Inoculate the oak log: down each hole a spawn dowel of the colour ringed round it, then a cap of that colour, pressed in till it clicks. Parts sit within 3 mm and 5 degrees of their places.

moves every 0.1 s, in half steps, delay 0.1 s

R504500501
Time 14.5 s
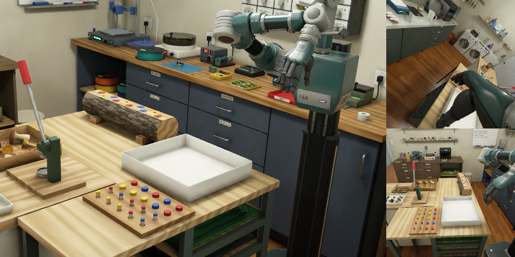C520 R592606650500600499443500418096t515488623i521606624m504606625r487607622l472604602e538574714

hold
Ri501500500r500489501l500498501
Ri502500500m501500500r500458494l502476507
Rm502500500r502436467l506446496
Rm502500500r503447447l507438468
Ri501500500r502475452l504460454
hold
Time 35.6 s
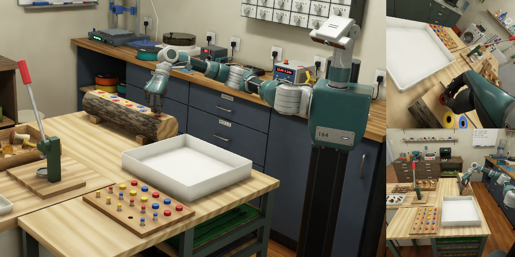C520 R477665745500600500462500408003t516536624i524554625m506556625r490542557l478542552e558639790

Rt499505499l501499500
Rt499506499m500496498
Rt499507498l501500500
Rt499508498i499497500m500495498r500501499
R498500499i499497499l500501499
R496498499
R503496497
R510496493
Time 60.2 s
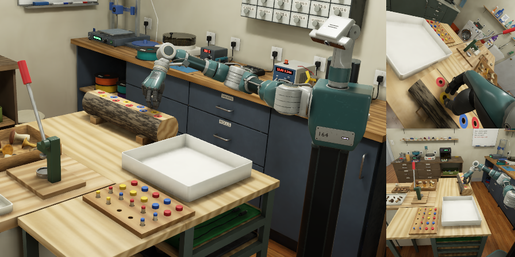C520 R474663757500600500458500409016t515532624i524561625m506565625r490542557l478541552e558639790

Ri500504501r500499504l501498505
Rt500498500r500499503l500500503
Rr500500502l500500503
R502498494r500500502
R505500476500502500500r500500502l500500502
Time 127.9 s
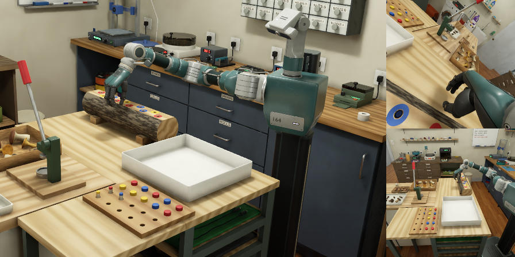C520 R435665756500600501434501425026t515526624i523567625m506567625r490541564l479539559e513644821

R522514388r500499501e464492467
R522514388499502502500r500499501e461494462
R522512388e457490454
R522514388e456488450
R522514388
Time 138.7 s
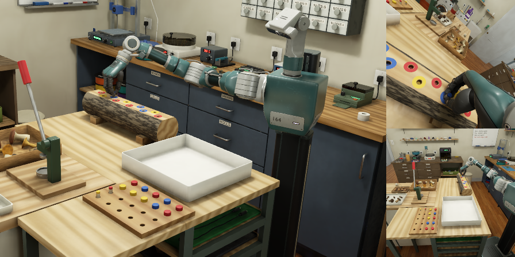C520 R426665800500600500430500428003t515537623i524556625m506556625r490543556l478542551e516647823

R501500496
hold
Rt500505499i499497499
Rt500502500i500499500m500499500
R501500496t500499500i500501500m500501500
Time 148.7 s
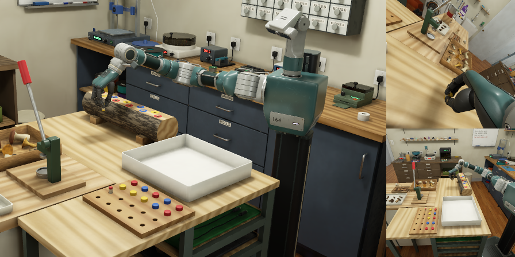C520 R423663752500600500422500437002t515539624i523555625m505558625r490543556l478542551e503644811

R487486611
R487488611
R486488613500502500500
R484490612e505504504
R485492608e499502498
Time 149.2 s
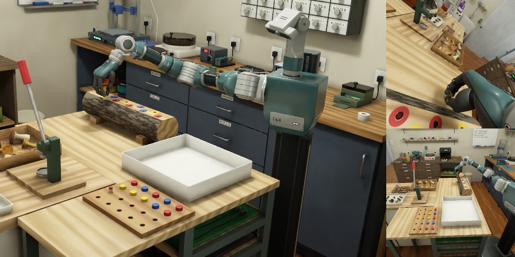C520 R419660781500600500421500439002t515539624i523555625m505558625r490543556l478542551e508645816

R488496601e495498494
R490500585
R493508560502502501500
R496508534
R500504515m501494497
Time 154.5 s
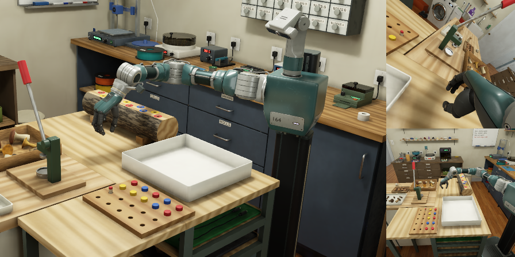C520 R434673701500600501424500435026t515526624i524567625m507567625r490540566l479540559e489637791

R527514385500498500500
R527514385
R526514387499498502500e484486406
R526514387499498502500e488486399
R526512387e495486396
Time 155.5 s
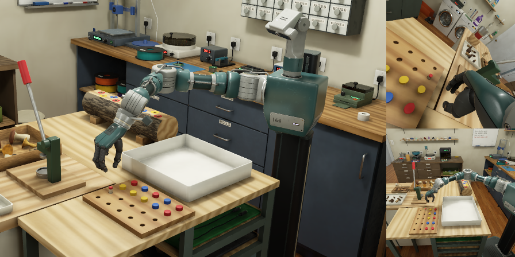C520 R446682642500600501426501433026t515526624i524567625m507567625r490540566l479540559e483632740

R519512426498498501500
R514508450
R507504475499498502500
R504500493
hold
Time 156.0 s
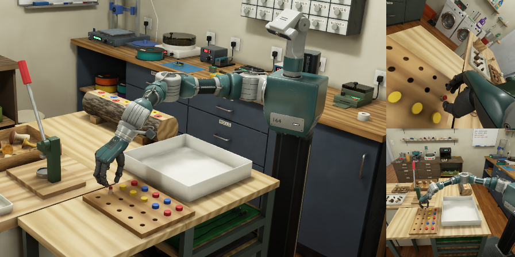C520 R449685625500600500427500431026t515526624i524567625m507567625r490540566l479540559e488634723

hold
hold
hold
R503498503
R505498506
hold
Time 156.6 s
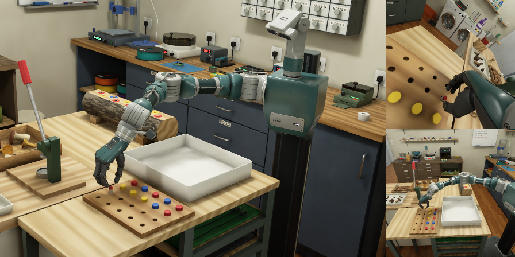C520 R449686625500600500427500431026t515526624i524567625m507567625r490540566l479540559e488634723

hold
hold
R506510502t500502500i500498500m500498500
R508522500t500503500i500499500m499499500
R506528502t500507498i499497499m499497499r500501498l500500498e502506494
R504524501t500504500i500497500m500496500r500500501l500499501e502506494
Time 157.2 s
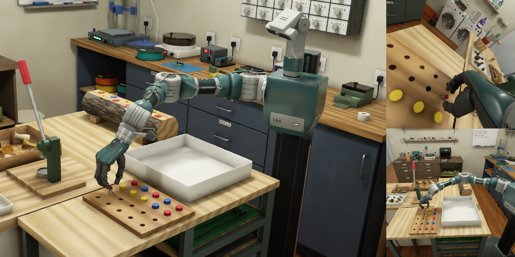C520 R450688625500600500427500431023t515528624i524566625m507566625r490540566l479540559e487635724

R504512501t500503500m500496500r500500501
Ri500498501m500497501
Rt500502500i500497500m500496500
Rt500503500i500496500m500495500
Ri500495500m500495500
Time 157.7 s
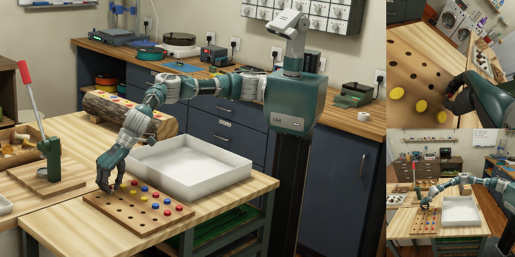C520 R450691625500600500427500431015t515532624i524563625m506562625r490540566l478539560e487635723

Rt500503500i500496500m500496500
Rt500503500i500496500
Rt500501500i500499500m500499500
Rt500503499i500499499m500498499r500500499l501501499
Rt500502499r500500497l501500497
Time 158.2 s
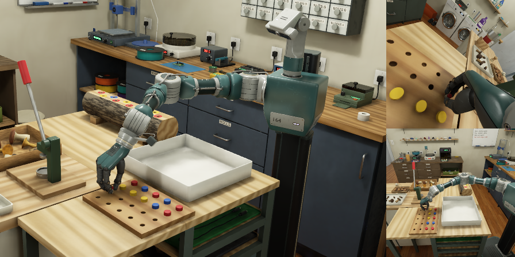C520 R450691625500600500427500431007t516535624i524557625m506557626r490540566l478539560e487635723

Rt500503499i500498499m500496498
Rr500500497l500500497
Rr500500497
R502488501t500504499m500497499l500501498
R502474501t500505499r500501498l500501498
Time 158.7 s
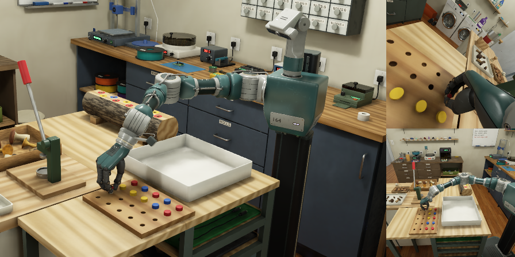C520 R450691625500600500427500431005t516536624i524556624m506556625r490540563l479539556e487635723

R504456501t500506499i499498500m500496499r500501498
R502448509r500501498l500501498
R494454544500502500500r499501498l500501498
R484468583500504500500r499501498
R478476610500504500500
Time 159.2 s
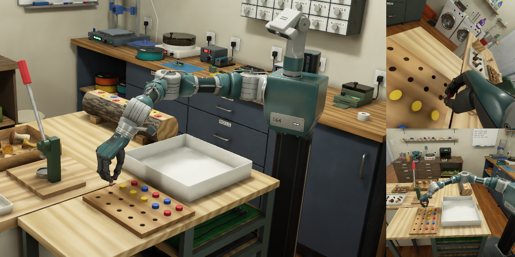C520 R450682628500600500427500431004t516536624i523556625m507556626r490541559l479541554e486632727

R477478614500504500500t500507498i500497499m499495498r500501498l500500499e480492607
R477478614501504498500t500508497r500501498l500501499
R480480613501504498500i499496499m499494497
R477480614500504500500t500509497i499496499l500501499
R477482614500504500500
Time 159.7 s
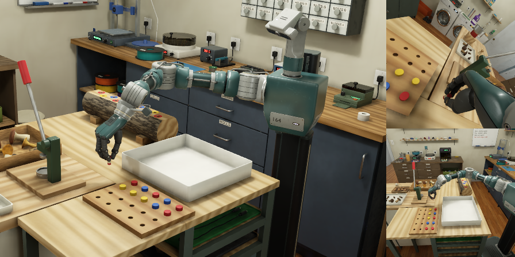C520 R443677657500600500425500434003t516537624i524555625m506556626r490543557l478542552e482631754

R477482614502504501500t500507498m500495498r500501499
R478482612502504499500t499505498i499498499
R478480612501504498500r500500501l501499500
R477480614500504500500r500499501l501499501
R479482615500504500500m500496498
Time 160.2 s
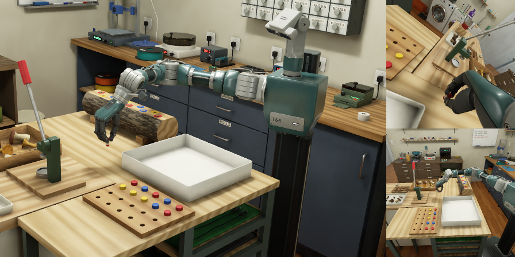C520 R437672686500600500422500437004t515536624i523555625m506555625r490543556l478542551e485634779

R477482614500506500500
R477482614
R477482614502504499500
R477482614502504499500e536524556
R478484612500504500500e535526552
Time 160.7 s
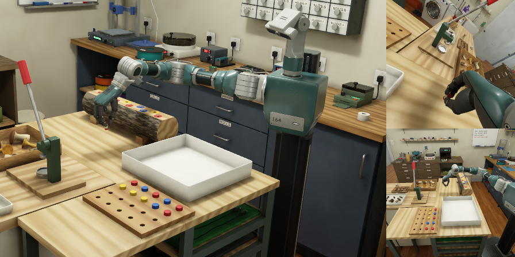C520 R431668716500600500420500440004t515536624i523555625m506555625r490542557l478541552e493639799

R477484614500504500500e533526545
R477484614500504500500
R477484614500504500500
R477484614502506501500
R477484614
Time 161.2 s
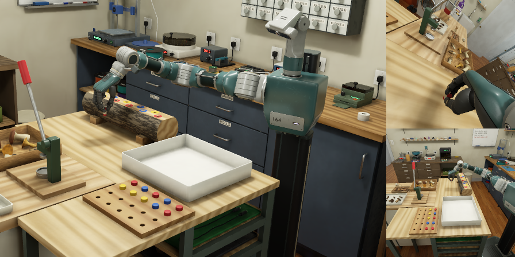C520 R425665745500600500418500443004t515536624i523555625m506555625r490542557l478541552e502645810

R478486612500504500500e518514518
R478486612500504500500
R478486612500504500500
R478486612502504501500
R477488614502506501500
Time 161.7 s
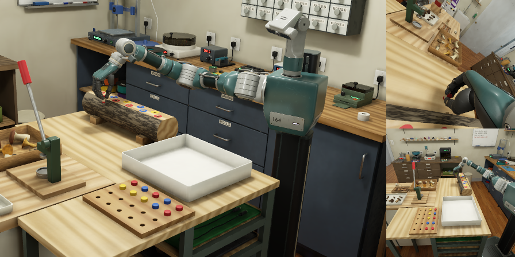C520 R419661774500600500416500446004t515536624i523555625m506555625r490542557l478541552e507647815

R478490612
R478492610500504500500t500508498i500497499m500495498
R478494604500504500500t500509498r500501499l500500499
R480498596502504501500i500496499
R486504571502504501500
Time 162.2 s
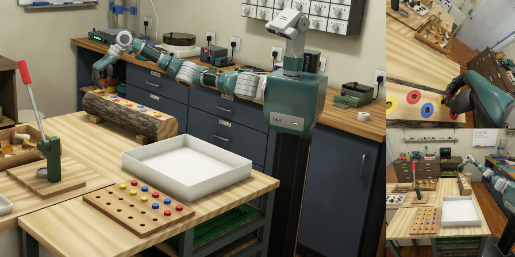C520 R413659803500600499413500450003t515536624i524555625m507555626r490542557l478541552e506645815

R492510548502504501500m499494497
R496508522502504501500r500500499
R500502506t500505498i499499499m499495498
Rr500500501l500500501
hold
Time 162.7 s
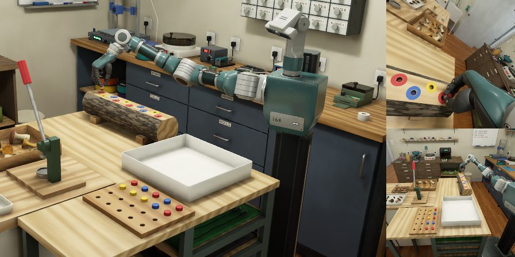C520 R410661815500600500412500452003t515537624i524554625m506555626r490543556l478541551e504642813

Ri500498499m500496498
hold
R504500495
R502500494
hold
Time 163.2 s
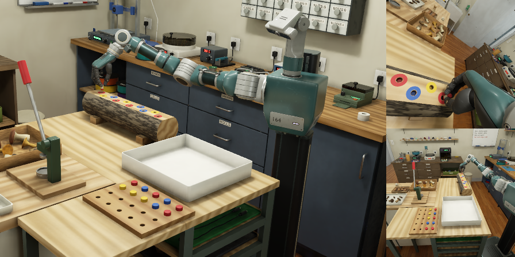C520 R410661815500600500412500453003t515536624i524554624m506555626r490543557l478541552e505642813

hold
hold
R502504499
R500510500
R500514500
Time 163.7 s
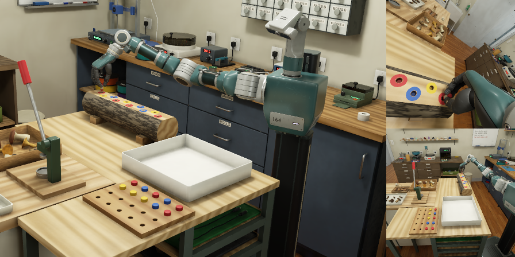C520 R410662815500600500412500452003t515536624i524554624m506555626r490543557l478541552e504642813

R502514499
R503514497
R503512497
R503508497
Rt500506499i499498500
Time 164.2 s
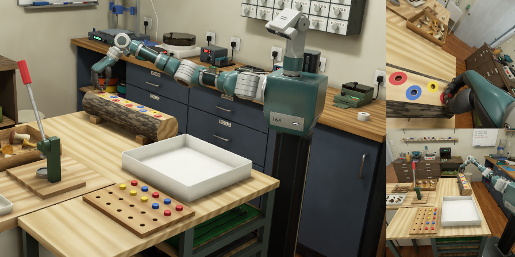C520 R410665815500600500412500453003t515536624i524554624m506555625r490543557l478541552e505644814

Rt500507498m500495498r500500499
Rt500508498i499497499l501500499
R502502499
R501498502
R499496504i499497499
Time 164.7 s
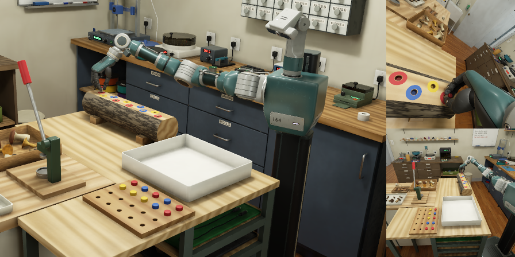C520 R410665815500600500412500453003t515537624i524554624m506555625r490543557l479541551e505644814

R503496497t499507498
R508494488t499505498i499498499m500496498e497508495
R506494493l500500501
R501494502
R502494501t499506498
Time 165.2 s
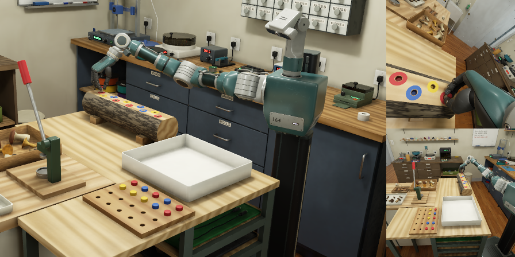C520 R410665815500600500412500453004t515536624i523554624m506555625r490543557l478541551e505645813

R506496495t500508498m500495498
R506498495t500506499i500498500m500496499
R502498499
Rm500496498
Rt499506498r500500501
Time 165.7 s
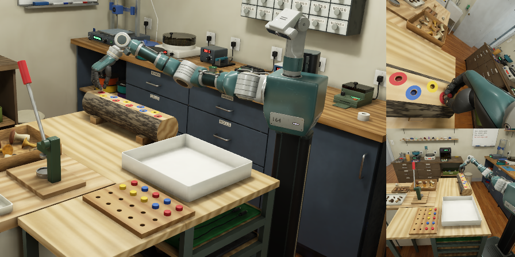C520 R410664815500600500412500453004t515536624i524554625m506555626r490543557l478541552e504644813

Rt499504499i500499500r500499501
Rt499503499m500497499r500499502l501499501
Rl501499502
Rr500499502
R501502498t500503499i499500500l500500502
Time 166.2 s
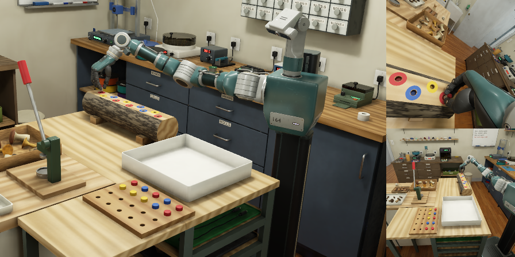C520 R410664815500600500412500452004t515535624i524554625m506555626r490542559l479540553e504644813

R501508498r500499502
R501512496i500501500m500498499l500500502
R503508497t500502500r500500502
Rt500505499i500499499m500498499
Rt500507498i499497499m500497498r499500500
